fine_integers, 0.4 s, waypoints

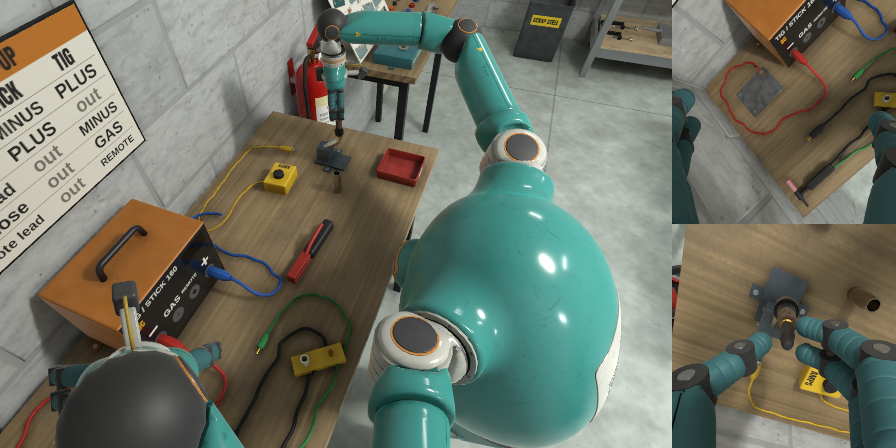R 547 -318 184, 0 0 -100, -59 81 0, 18, tips 0 -18 145, 12 17 146, -12 16 146. L 297 446 423, 60 -10 -80, -55 -77 -31, 126, tips 0 75 145, 12 -74 147, -12 -74 147. Base. Camera 31 453 840, 36 -52 -78, -84 -54 -3
54742,-31815,18421,9663,-29849,31,1784,0,-1819,14536,1152,1717,14641,-1152,1634,14649,29727,44626,42310,-26880,10044,-9512,12610,0,7515,14544,1151,-7409,14653,-1152,-7409,14653,0,0,0

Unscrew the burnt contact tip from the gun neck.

54617,-32380,18334,-4369,-31111,110,1843,0,-1889,14522,1151,1664,14617,-1152,1668,14660,29750,44630,42292,-26883,10041,-9510,12610,0,7516,14544,1151,-7410,14652,-1151,-7410,14652,-11,-15,0
